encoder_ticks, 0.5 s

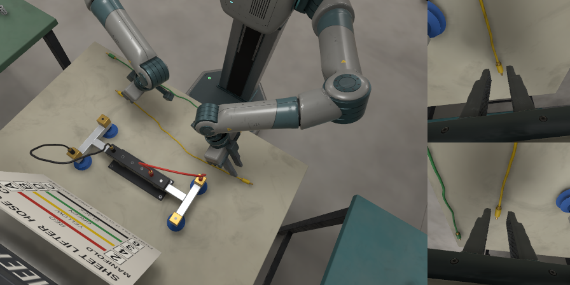R joints 103 20 -114 97 93 -98 -14, 603 -196 71, -2 -50 -87, 100 -5 0, 28. L joints 104 26 -117 92 90 -96 -24, 642 265 73, -2 50 -87, -100 -4 0, 28. Torso joints 715. Base. Camera 962 257 949, -38 -11 -92, -51 85 11
3221,2279,750,3150,3102,928,1885,28,3235,2340,713,3099,3067,955,1770,28,715,0,0,2048

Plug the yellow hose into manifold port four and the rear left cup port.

3197,2320,717,3167,3059,965,1876,28,3204,2377,693,3106,3023,989,1758,28,716,0,0,2048
